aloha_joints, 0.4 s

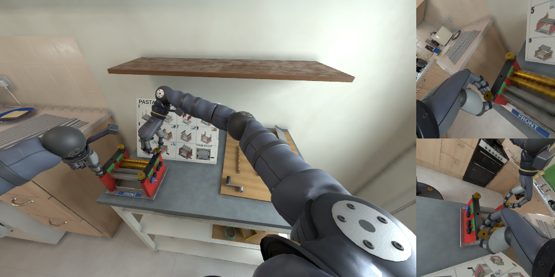R joints 83 24 -73 59 113 -88 -72, 602 -102 142, 0 -1 -100, -28 96 -1, 18, tips 14 29 124, 24 62 125, 6 62 125, -10 41 57, -22 41 52. L joints 90 29 -87 95 54 -88 82, 614 109 142, -1 1 -100, -96 -28 0, 19, tips 16 -29 124, 23 -62 125, 6 -62 125, -10 -41 57, -21 -41 52. Torso joints 683. Base. Head -33 39. Camera 122 -47 546, 65 -43 -63, -55 -84 0
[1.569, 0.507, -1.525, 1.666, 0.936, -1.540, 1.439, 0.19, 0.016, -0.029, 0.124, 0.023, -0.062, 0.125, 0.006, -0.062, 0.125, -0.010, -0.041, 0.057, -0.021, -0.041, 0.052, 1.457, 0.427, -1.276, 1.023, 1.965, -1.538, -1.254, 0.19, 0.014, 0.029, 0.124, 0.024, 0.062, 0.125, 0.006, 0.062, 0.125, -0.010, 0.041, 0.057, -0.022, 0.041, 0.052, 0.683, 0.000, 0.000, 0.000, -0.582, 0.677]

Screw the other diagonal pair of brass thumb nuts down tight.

[1.563, 0.680, -1.510, 1.655, 1.258, -1.056, 0.530, 0.03, 0.015, -0.038, 0.122, 0.022, -0.056, 0.124, 0.006, -0.056, 0.123, -0.010, -0.042, 0.056, -0.021, -0.041, 0.052, 1.483, 0.668, -1.391, 1.508, 1.649, -1.062, -0.257, 0.03, 0.015, 0.038, 0.122, 0.023, 0.055, 0.123, 0.006, 0.056, 0.123, -0.011, 0.042, 0.056, -0.022, 0.042, 0.051, 0.680, 0.000, 0.000, 0.000, -0.580, 0.677]
